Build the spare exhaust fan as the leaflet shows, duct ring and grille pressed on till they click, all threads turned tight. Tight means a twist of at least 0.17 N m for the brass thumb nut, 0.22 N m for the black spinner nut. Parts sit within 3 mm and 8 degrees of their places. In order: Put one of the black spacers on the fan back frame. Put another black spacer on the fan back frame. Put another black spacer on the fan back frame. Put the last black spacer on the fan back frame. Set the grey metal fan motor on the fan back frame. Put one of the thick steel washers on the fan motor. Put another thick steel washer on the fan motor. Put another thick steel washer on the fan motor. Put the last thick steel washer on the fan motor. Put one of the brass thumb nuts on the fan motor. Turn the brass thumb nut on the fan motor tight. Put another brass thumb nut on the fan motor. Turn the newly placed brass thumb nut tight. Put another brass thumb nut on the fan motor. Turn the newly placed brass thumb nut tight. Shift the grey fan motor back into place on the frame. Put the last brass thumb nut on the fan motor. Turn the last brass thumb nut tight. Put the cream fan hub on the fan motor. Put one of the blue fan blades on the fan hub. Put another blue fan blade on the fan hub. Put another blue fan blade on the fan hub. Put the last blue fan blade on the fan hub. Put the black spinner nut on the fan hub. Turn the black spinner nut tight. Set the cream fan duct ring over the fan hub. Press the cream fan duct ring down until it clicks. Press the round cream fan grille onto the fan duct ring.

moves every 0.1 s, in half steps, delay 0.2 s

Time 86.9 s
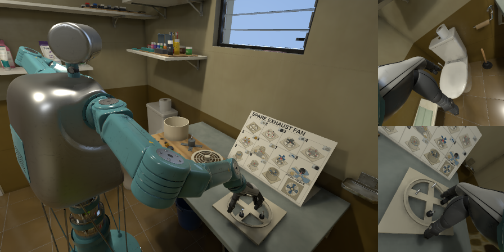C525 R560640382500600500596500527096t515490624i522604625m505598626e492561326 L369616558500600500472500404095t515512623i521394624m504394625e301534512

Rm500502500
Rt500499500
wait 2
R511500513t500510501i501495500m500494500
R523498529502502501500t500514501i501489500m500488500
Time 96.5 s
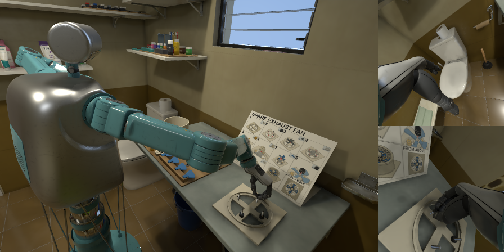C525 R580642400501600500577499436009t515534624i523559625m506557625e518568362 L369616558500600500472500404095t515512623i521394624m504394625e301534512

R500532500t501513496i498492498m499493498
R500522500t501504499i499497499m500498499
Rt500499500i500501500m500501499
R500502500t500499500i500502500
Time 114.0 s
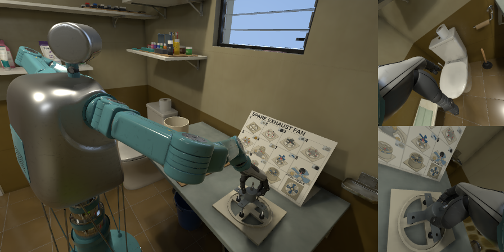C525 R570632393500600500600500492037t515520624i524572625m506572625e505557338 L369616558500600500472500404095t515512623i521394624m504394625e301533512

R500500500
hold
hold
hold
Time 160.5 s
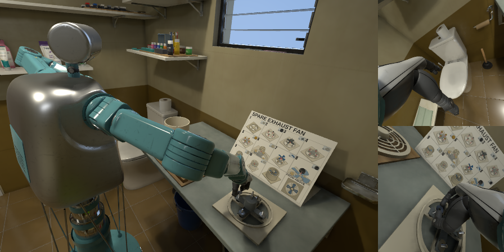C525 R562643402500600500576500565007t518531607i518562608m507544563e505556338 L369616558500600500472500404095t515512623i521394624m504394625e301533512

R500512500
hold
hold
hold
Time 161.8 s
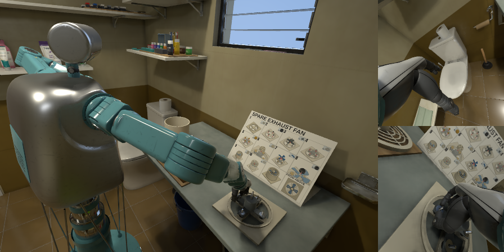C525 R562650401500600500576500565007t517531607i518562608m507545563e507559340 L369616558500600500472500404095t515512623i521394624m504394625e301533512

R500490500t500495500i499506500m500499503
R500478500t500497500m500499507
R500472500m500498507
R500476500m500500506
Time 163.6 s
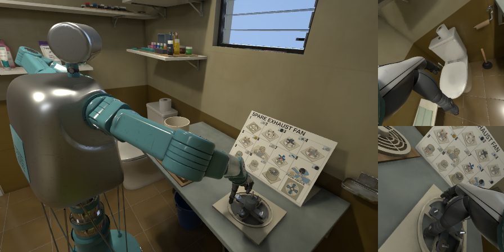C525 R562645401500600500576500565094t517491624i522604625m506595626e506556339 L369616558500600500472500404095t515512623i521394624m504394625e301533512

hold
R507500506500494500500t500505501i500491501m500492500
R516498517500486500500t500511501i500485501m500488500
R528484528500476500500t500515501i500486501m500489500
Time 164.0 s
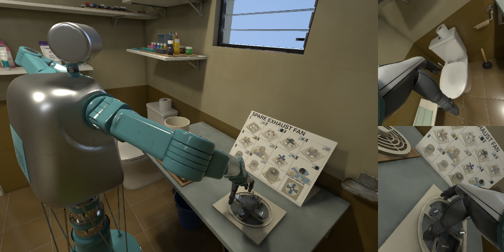C525 R562645401500600500576500565096t515488623i523605624m506606625e506556339 L369616558500600500472500404095t515512623i521394624m504394625e301533512

R535458538500466500500t500513500i500489500m500489500
R533432538500466500500t499512500i500489500m500488500
R522418527500474500500t499512500i500489500m500488500
R510412515500486500500t500513500i500489500m500488500
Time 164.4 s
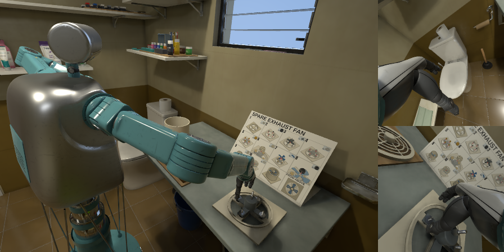C525 R567641407500600500565500576073t516503624i523589626m506593625e508560342 L369616558500600500472500404095t515512623i521394624m504394625e301533512

R504408507500494500500t500511500i500488500m500488500
R496410507t500509500i500495500m500488500
R489412511500498500500t500507500i500494500m500495500
R475418522500496500500t500503500m500496500
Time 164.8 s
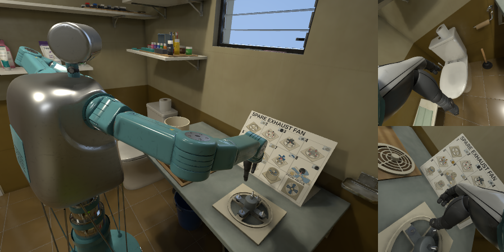C525 R570622411500600500555500584043t515517624i523574626m506577626e508558342 L369616558500600500472500404095t515512623i521394624m504394625e301533512

R461426537500494500500t500499500i500499500m500499500
R444438555500492500500t501505499i500497499m500495499
R425456571500488500500t500502500i501500500m500499500
R412474582499486502500t500505499i500497499m500498499
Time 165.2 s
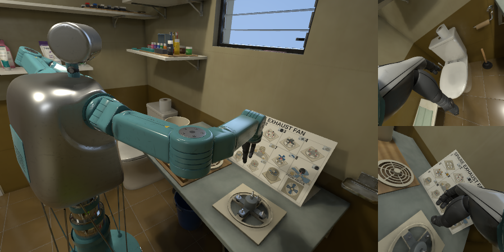C525 R565605416500600500552500585032t515523625i523569626m506570626e507555340 L369616558500600500472500404095t515512623i521394624m504394625e301533512

R408488587499486502500t500499500i500501500m500501500
R408494589500486500500t500499500
R408498589502486501500e529530547
R408498589502486501500e532530560
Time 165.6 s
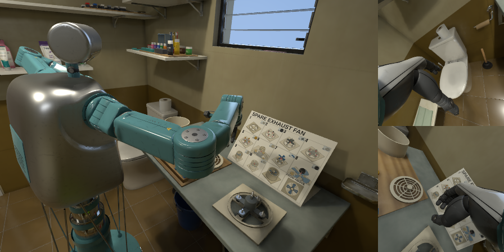C525 R548598432500600500545500589026t515526624i524567625m506568625e510558344 L369616558500600500472500404095t515512623i521394624m504394625e301534512

R406498589499486502500
R406500589499486502500
R408498589500484500500
R406498587500484500500
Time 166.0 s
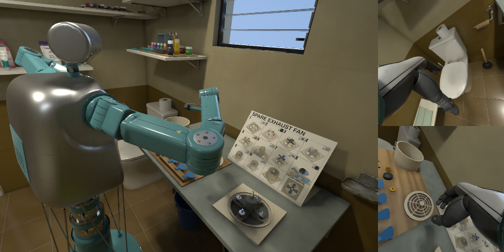C525 R528598450500600500535500593029t515525624i524569625m506569625e516565357 L369616558500600500472500404095t515512623i521394624m504394625e301534512

R406500587502486501500
R406502587502486501500e507520612
R408500589500486500500e500514618
R408500589500486500500e491510620
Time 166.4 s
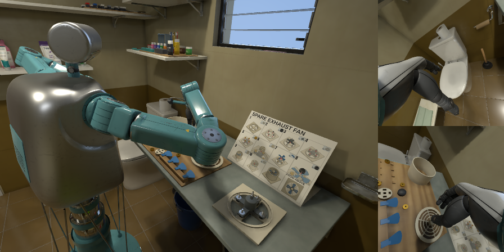C525 R508598469500600500525500597029t515525624i524569625m506569625e521573379 L369616558500600500472500404095t515512623i521394624m504394625e301534512

R406500589500486500500
R406500587502486501500
R406502587502486501500
R408502587502484501500
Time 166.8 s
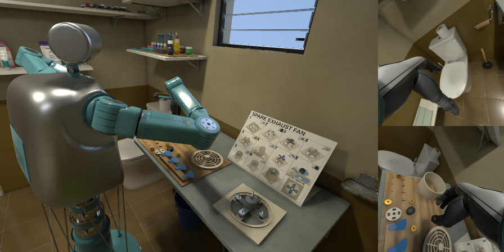C525 R488598487500600499515501599029t515525624i524569625m506569625e519575404 L369617558500600500472500404095t515512623i521394624m504394625e301534512

R408502587500484500500
R408506587500486500500
R406510587502486501500
R412522582502486501500e435496574
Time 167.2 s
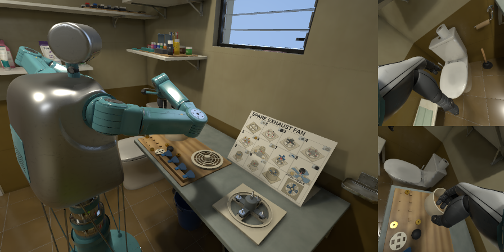C525 R469598506500600499504501600029t515525624i524569625m506569625e509575427 L369616558500600500472500404095t515512623i521394624m504394625e301533512

R422544574502488501500
R441560559502492501500
R461564539502494501500
R474564526
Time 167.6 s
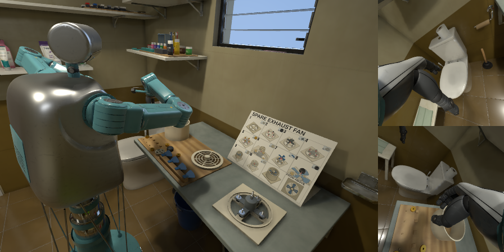C525 R450603523500600499495501600029t515525624i524569625m506569625e495575443 L369616558500600500472500404095t515512623i521394624m504394625e301534512

R483566518502496501500e487516503
R488566513e498500501
R492566508e501492502
R495568505e499494502
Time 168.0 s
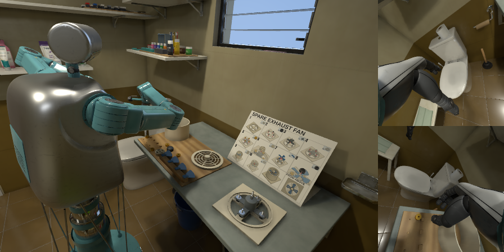C525 R443617529500600499491501600029t515525624i524569625m506569625e488580447 L369616558500600500472500404095t515512623i521394624m504394625e301533512

R499568504e496506499
R499562502e492520498
R500552500
R500534500
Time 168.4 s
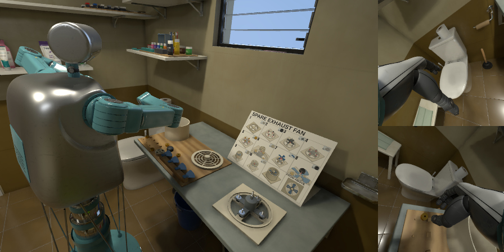C525 R442631531500600500491500600029t515525624i524569625m506569625e487579447 L369616558500600500472500404095t515512623i521394624m504394625e301533512

hold
hold
hold
R501514502
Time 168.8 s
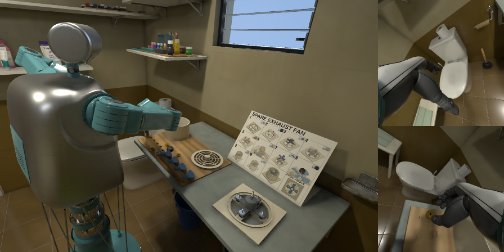C525 R442638531500600500491500600029t515525624i524569625m506569625e486583447 L369616558500600500472500404095t515512623i521394624m504394625e301533512

R503528503
R501538502500498500500
R501542502t500502500i500498500m500498500
R499538502t500504500i500496500m500495500
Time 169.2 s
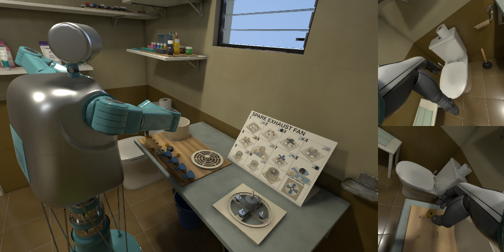C525 R442641531500600500491500600029t515525624i524569625m506569625e485584447 L369616558500600500472500404095t515512623i521394624m504394625e301533512

R500530500i500496500
R500516500t500504500i500496500m500495500
Rt500499500i500496500m500495500
Rt500498500i500496500m500498500
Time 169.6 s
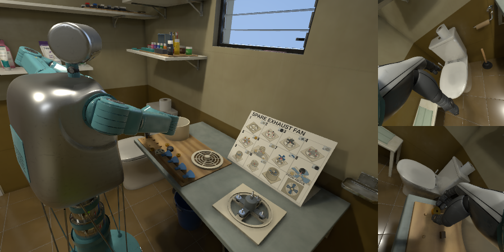C525 R442649531500600500490500599023t515528624i524566625m506565625e483588446 L369616558500600500472500404095t515512623i521394624m504394625e301533512

Rt500502500i500500499
Rt501509498i500499499m500499499
Rt501514497i499497499m500496498
Rt501513496i499495499m500495498
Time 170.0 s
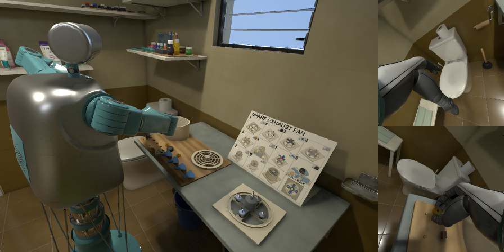C525 R442649532500600500490500600021t515527624i524562625m506562625e483588446 L369616558500600500472500404095t515512623i521394624m504394625e301533512

R500494500i499494499m500494498
R500484500t500511497i499493498
R500464500t500509498i499494498
R500444500t500507499i499495499m500496499e515468504
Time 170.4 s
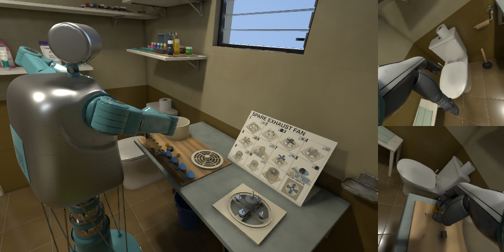C525 R442649531500600500490500600017t516531624i524564625m506562625e483588446 L369616558500600500472500404095t515512623i521394624m504394625e301533512

R499422502e519456507
R499406502t500508498i500496499e518450509
R500400500e516450509
R500404500e512450507
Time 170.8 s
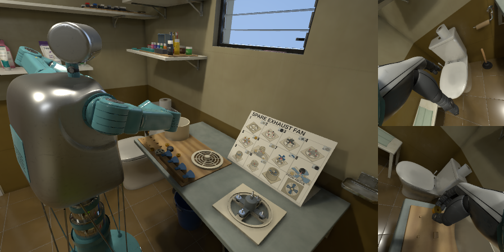C525 R442638532500600500490500600018t516530624i523563625m507562625e486582447 L369616558500600500472500404095t515512623i521394624m504394625e301533512

R500424500e509456506
R500450500e507464504
R500472500e503478503
R500488500e502488501
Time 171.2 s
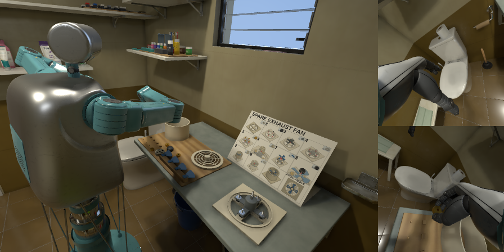C525 R442619531500600500490500600018t516530624i524563625m507562626e488572449 L369616558500600500472500404095t515512623i521394624m504394625e301533512

hold
hold
hold
hold
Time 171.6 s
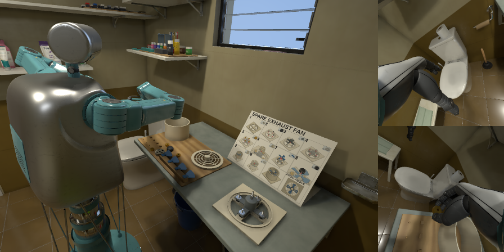C525 R442615531500600500490500600018t516530624i524563625m507562626e489569449 L369616558500600500472500404095t515512623i521394624m504394625e301533512

R504498501
R512492501500502500500e503506497
R524486502500504500500e506510493
R536484503500504500500e509514490
R551482503500506500500e514518485
R568480500500510500500e518524480
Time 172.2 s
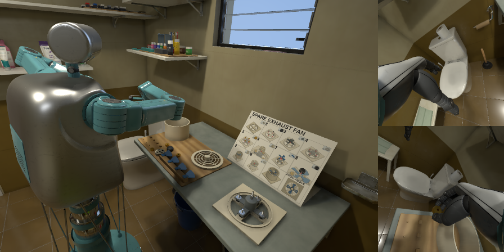C525 R445614532500600500491500600018t516530624i524563625m507562626e490570448 L369616558500600500472500404095t515512623i521394624m504394625e301533512

R586480496500512500500e521530475
R604484489500512500500e528532466
R624492477500514500500e532538457
R644498464500518500500e535544447
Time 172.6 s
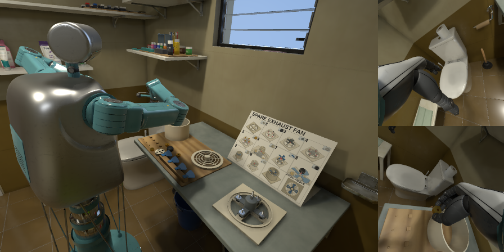C525 R458610532500600500498500600018t515530624i524563625m507562626e493575444 L369616558500600500472500404095t515512623i521394624m504394625e301533512

R659508447501520498500t500509498m499495498e535550437
R668520429501520498500t501511497i499495498m499494497e534554426
R673528412500522500500t501512496i499494498e530556417
R672534393498522499500e526556410
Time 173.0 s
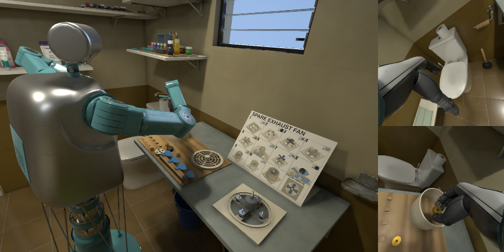C525 R488609525500600500510500600018t515530624i524563625m507562626e501584433 L369617558500600500472500404095t515512623i521394624m504394625e301533512

R664538376499522498500t501512497m500494498e519552404
R655540361499522498500e512548400
R641536351500522500500e504542402
R627534343500520500500e499536404
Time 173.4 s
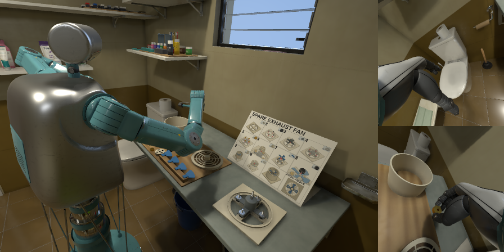C525 R524616503500600500525500597017t516530624i524563625m506561625e506596414 L369617558500600500472500404095t515512623i521394624m504394625e301533512

R613528340498518499500e496528408
R599524338498518499500e492520415
R587516339498516499500e490514421
R573510342500514500500e489510427
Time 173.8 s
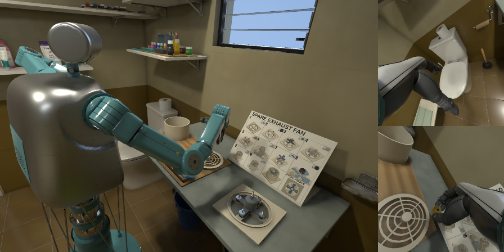C525 R551623471500600501539500592017t516530624i524563625m506561625e507603394 L369617558500600500472500404095t515512623i521394624m504394625e301533512

R562504345500514500500e491504433
R552496350498512499500e491498440
R543490356498510499500e494494447
R534486364498510499500t500512497e496490453
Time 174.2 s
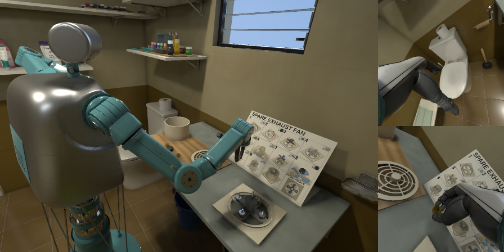C525 R568626437500600501549499587017t516530624i524563625m506561625e504606378 L369617558500600500472500404095t515512623i521394624m504394625e301533512

R528482373499510502500e497486458
R521478383499508502500e500482461
R516476394e501480465
R510476408498504499500e502480469
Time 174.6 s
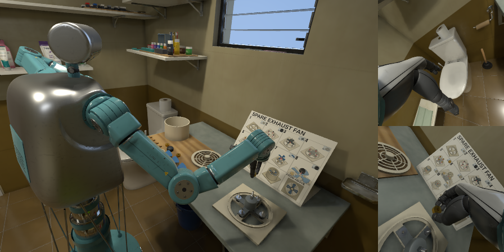C525 R576623408500600501555499584017t516530624i524563625m506561625e503604367 L369616558500600500472500404095t515512623i521394624m504394625e301533512

R507476421498504499500e503480474
R504480439
R503484457500502500500t499511497i499495499m500496498
R502492476t499509497i499496499
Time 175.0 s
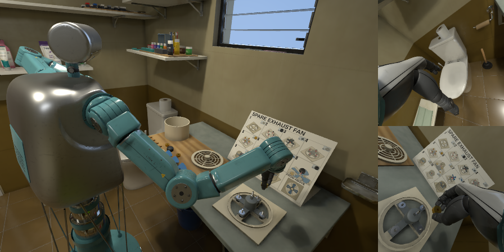C525 R579618387500600500557500582017t516530624i524563625m506561625e504600361 L369616558500600500472500404095t515512623i521394624m504394625e301533512

R501496490
Rt500508498i499495499
hold
hold
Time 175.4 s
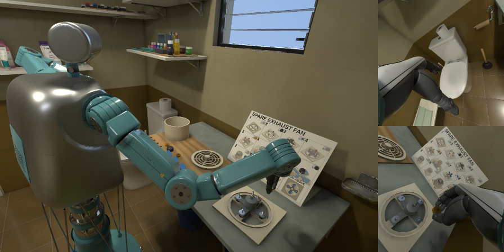C525 R579616381500600501558499581017t515530624i524563625m506561625e504598358 L369616558500600500472500404095t515512623i521394624m504394625e301533512

R500514500
R500532500498502501500
R499560502
R499580502
